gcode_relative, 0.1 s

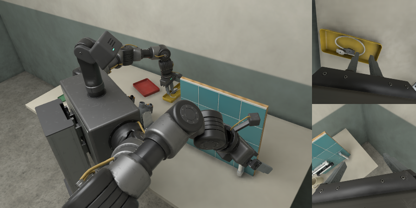R 314 -482 492, 67 -10 -73, -13 -99 1, 110. L 615 448 59, 10 2 -99, -93 -36 -11, 30. Base. Camera -128 -815 1081, 35 71 -61, 86 -51 -9

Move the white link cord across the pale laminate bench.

T2 G91 G1 X-1.0 Y-0.5 Z-6.5 A0.2 B0.4 C0.0 S16.8
